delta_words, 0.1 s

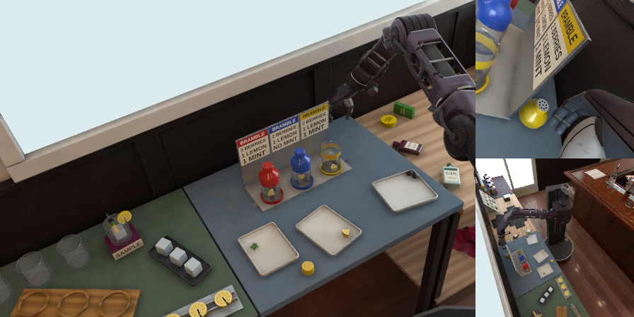R 198 878 1183, 1 100 0, -100 1 8, 38, tips 13 14 104, 20 64 105, 6 64 105, -8 34 56, -18 33 50. Base. Camera 966, -9 64 76, 99 14 0

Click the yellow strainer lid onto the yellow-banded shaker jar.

R left 23 down 9 away 3 ccw 10 tipleft 1 open 1t500500500i500501501m500500500r500500500l501500499
